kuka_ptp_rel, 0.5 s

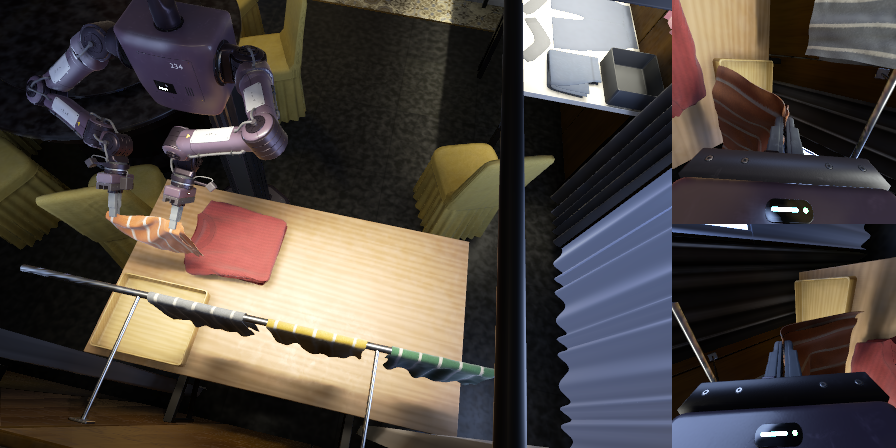R joints 30 53 -58 132 -8 -71 -11, 501 -117 1177, 82 7 -57, -57 0 -82, 3. L joints 102 29 -117 126 -65 -59 91, 500 76 1179, 82 -7 -57, 57 0 82, 2. Torso joints 940. Base. Camera 929 626 2265, -45 -6 -89, -21 98 4

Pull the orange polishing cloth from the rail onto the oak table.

R: PTP_REL {A1 -2.03, A2 -0.31, A3 2.00, A4 0.30, A5 0.85, A6 0.05, A7 -1.98}
R: GRIP(4.2)
L: PTP_REL {A1 -25.03, A2 9.99, A3 25.41, A4 -0.04, A5 -1.04, A6 -8.17, A7 -22.45}
L: GRIP(0.0)
SET_torso({t1 -1.6})
SET_base({forward 0.0, left -0.3, turn_left 0.00})
